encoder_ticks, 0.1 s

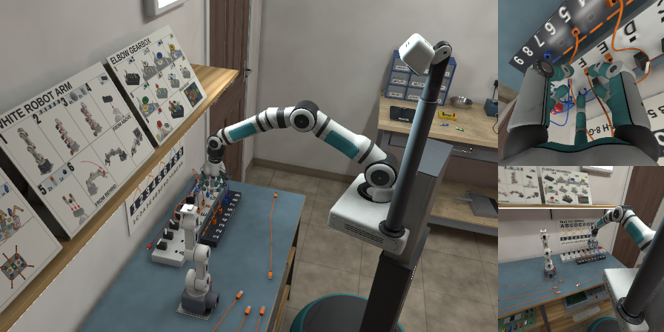R joints -13 57 66 0 51 -5, 748 160 152, 10 3 -99, 95 31 10, 48, tips 0 -32 146, 30 -10 147, 19 26 146, -19 26 146, -30 -10 146. Torso joints 727. Base. Camera -232 1455 1289, 44 -72 -53, -84 -54 5
1902,2699,2796,2053,2630,1987,48,0,-32,146,30,-10,147,19,26,146,-19,26,146,-30,-10,146,727,0,0,2048

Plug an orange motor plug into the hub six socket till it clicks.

1903,2623,2877,2053,2629,1986,48,0,-32,147,30,-10,147,18,26,146,-18,26,146,-30,-10,146,727,0,0,2048
